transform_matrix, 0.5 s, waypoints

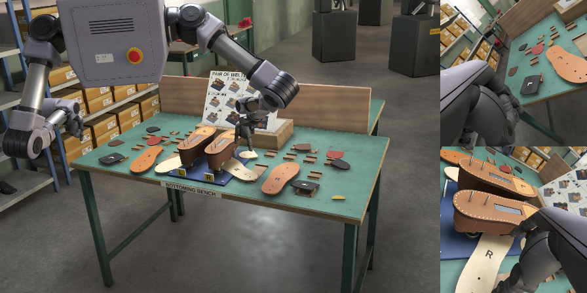R 284 -384 143, 0 3 -100, 90 44 2, 60, tips 15 -6 124, 25 94 128, 5 44 74, -11 40 66, -27 38 60. L 306 289 220, 16 1 -99, -97 18 -16, 0, tips 21 -44 80, 20 -45 124, 5 -43 75, -11 -40 66, -27 -38 60. Base. Camera -1314 -259 837, 92 -2 -40, -5 -100 -7
right matrix: -0.440 0.898 0.002 0.284 0.898 0.440 0.034 -0.384 0.029 0.017 -0.999 0.143; gripper: 0.060; thumb: 0.015 -0.006 0.124; index: 0.025 0.094 0.128; middle: 0.005 0.044 0.074; ring: -0.011 0.040 0.066; little: -0.027 0.038 0.060
left matrix: -0.177 -0.971 0.160 0.306 -0.984 0.180 0.006 0.289 -0.035 -0.156 -0.987 0.220; gripper: 0.000; thumb: 0.021 -0.044 0.080; index: 0.020 -0.045 0.124; middle: 0.005 -0.043 0.075; ring: -0.011 -0.040 0.066; little: -0.027 -0.038 0.060
base: 0.000 0.000 0.000

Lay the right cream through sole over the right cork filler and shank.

right matrix: 0.194 0.981 0.026 0.275 0.978 -0.195 0.078 -0.385 0.082 0.010 -0.997 0.110; thumb: 0.015 -0.007 0.124; index: 0.026 0.098 0.126; middle: 0.005 0.043 0.074; ring: -0.011 0.040 0.067; little: -0.027 0.037 0.059
left thumb: 0.021 -0.044 0.081; index: 0.020 -0.047 0.124; middle: 0.005 -0.044 0.075
